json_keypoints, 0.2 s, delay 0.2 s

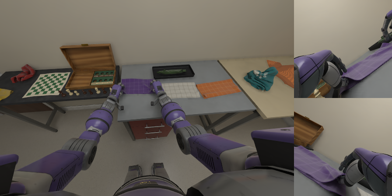R 601 -94 831, 68 20 -71, 71 7 70, 16, tips 15 31 125, 24 63 126, 6 62 125, -10 40 66. L 589 143 831, 68 -18 -71, -69 17 -70, 16, tips 15 -31 124, 23 -62 125, 6 -63 125, -10 -40 66. Base. Head -5 55. Camera 73 -6 1425, 57 -5 -82, -9 -100 0
{"right": {"points": [519.0, -118.6, 915.9, 587.8, -95.4, 818.6, 613.3, -93.0, 843.9], "thumb": [15.4, 31.5, 124.5], "index": [23.8, 62.6, 125.6], "middle": [6.4, 62.3, 125.0], "ring": [-9.7, 40.3, 65.6]}, "left": {"points": [507.9, 164.2, 916.5, 577.0, 145.8, 818.5, 601.9, 139.6, 843.9], "thumb": [15.0, -31.3, 124.1], "index": [23.4, -62.4, 125.2], "middle": [6.2, -62.5, 125.1], "ring": [-10.0, -40.4, 65.8]}, "base": [0.0, 0.0, 0.000], "head": [-0.086, 0.958]}

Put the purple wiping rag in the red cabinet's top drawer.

{"right": {"points": [505.6, -123.9, 916.5, 574.5, -100.7, 819.3, 599.8, -98.4, 844.4], "thumb": [15.3, 31.6, 124.5], "index": [23.8, 62.5, 125.7], "middle": [6.4, 62.2, 125.0], "ring": [-9.7, 40.3, 65.7]}, "left": {"points": [496.7, 166.6, 917.6, 565.9, 148.2, 819.7, 590.7, 142.0, 845.0], "thumb": [14.9, -31.4, 124.1], "index": [23.4, -62.3, 125.2], "middle": [6.9, -62.8, 125.1], "ring": [-9.9, -40.0, 65.7]}, "base": [0.1, -0.1, 0.000]}
